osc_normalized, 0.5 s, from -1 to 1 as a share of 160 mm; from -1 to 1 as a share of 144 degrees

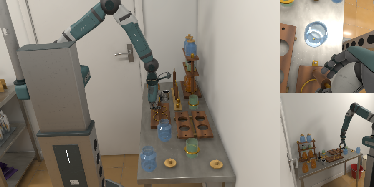R 103 -474 158, 49 -34 -80, -65 46 -60, 32, tips 13 23 124, 24 70 125, 5 70 124. Base. Camera -1187 -506 847, 90 9 -43, 6 -99 -9

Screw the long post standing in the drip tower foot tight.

[0.003, -0.008, -0.001, 0.000, 0.000, 0.421, 0.33, 0.000, 0.000, 0.000, 0.000, 0.000, 0.000, 0.000, 0.000, 0.000, 0.000, 0.000, 0.000]
